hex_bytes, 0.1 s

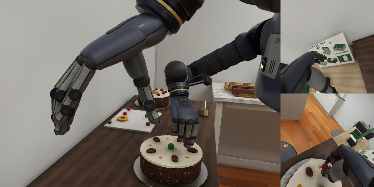R 145 313 616, 0 100 1, 15 1 -99, 7, tips 15 30 125, 16 60 125, 7 44 66, -10 41 59, -22 40 54. L -38 110 285, 0 100 0, 99 0 14, 96, tips 15 12 123, 21 -106 124, 4 -106 125, -13 -107 122, -28 -104 102. Base. Camera 440, 0 26 97, 100 -1 0

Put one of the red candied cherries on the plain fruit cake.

8038148108068007E8FFF800800800800800800800800800800800800800800800800800800800800800000800800800800800800800800800800800800800800800800800800
